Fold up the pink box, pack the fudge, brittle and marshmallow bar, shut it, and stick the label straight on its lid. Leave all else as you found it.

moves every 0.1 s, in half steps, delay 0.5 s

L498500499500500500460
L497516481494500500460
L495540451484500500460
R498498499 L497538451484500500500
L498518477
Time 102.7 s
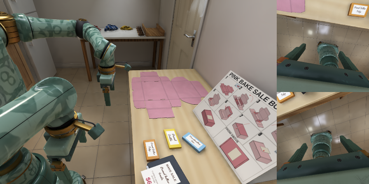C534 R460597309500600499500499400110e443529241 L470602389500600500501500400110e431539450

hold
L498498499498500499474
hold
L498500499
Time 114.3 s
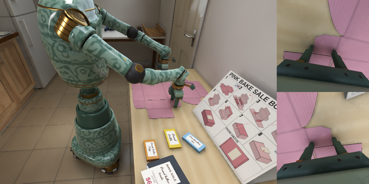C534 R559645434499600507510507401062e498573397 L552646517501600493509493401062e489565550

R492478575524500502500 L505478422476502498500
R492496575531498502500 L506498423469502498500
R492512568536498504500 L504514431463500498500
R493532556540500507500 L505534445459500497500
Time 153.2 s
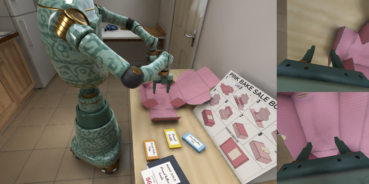C534 R538631441500600500599500513075e495571384 L530627515510599500512499401052e483553573

L512528449481496480500
L509532453490496483500
L507530458500498485500
L505518474503498490500
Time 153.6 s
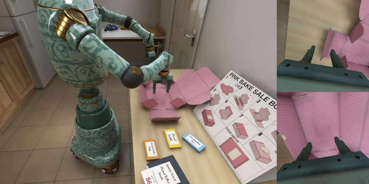C534 R538631441500600500599500513075e495571384 L532621510526596488512485402052e479554577

hold
L498500499
hold
hold
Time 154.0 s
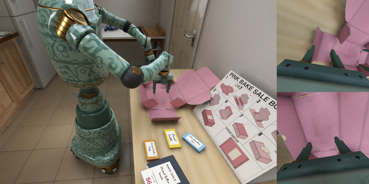C534 R538631441500600500599500513075e495571384 L534627501537591481512475404052e479563572

hold
R499518473500504500500 L490474497506522502528e511472507
R500536448500508500500 L479450492511544505500
R500542440500508500500 L474444489513550506500
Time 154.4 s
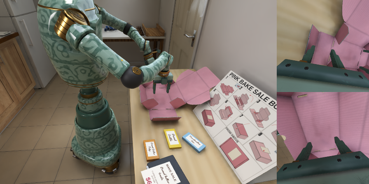C534 R538631441500600500599500513075e495571384 L534628499540590482511476404052e479564571

R500542448500506500500 L473450486514550504500
R500540471501504498500 L471464486513548506500
R499534487 L469480483515546506500
R499526498500500500500 L468490479513546506500
R500518500 L467496477512546508500
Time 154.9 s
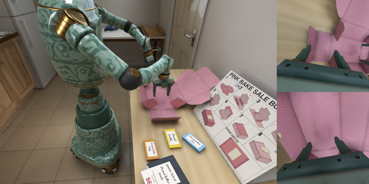C534 R538637432500600500600500508075e492573379 L531620497533592479487482402080e481556573

R500514500 L467502477512546508500
R498510501 L466506474513546506500
R494506515 L464506474513546506500
R492506529 L464506474513544506500
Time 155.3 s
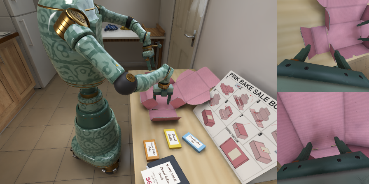C534 R539645428500600500600500507075e489575378 L525615494524595478457490410080e484551572

R492506537500498500500 L465508476515544506500
R490506537 L465508476514546508500
R490506537 L466506474512546508500
R490506537502498499500 L466506474513544506500
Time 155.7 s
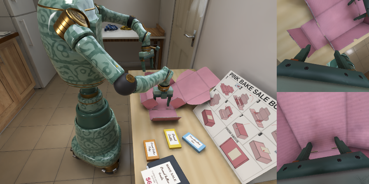C534 R539647428500600500600500507075e489576379 L517616488512598481429495430080e488550566

R488506538 L467506477513544506500
R489506539 L470506479511542505500
R489506539502500501500 L481504487507526504500
R491506535500498500500
